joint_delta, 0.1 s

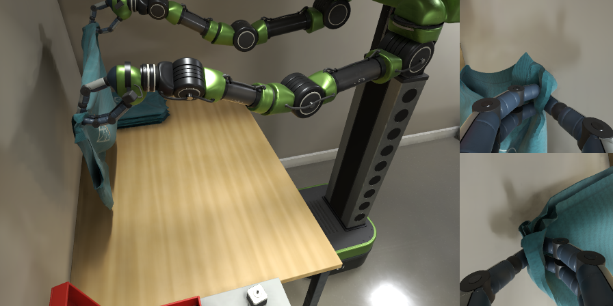R joints 2 73 46 -16 -22 -147, 1001 -251 1324, 86 8 -50, -50 32 -80, 2, tips 0 -10 144, 12 9 147, -12 9 146. L joints 9 75 41 35 -20 137, 1002 335 1321, 86 9 -50, 51 -18 84, 0, tips 0 12 145, 12 -4 146, -12 -5 146. Torso joints 579. Base. Camera 874 994 1716, -22 -74 -64, -96 28 1

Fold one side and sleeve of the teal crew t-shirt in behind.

R500493494487515514498t500530481i500471483m500474486 L500493493529514467500t500466478i500527484m500527484 B500500500
